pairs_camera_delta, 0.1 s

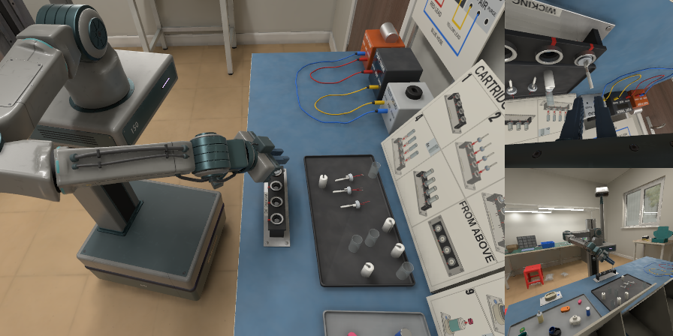R 66 -27 738, 65 -2 76, -53 -73 43, 13. Base. Camera 652, -4 -65 -76

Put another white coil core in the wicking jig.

position x=+18 y=+1 z=+2 rotation rx=+9.9 ry=+1.2 rz=+16.3 | base forward=+0 left=+0 turn_left=+0.0
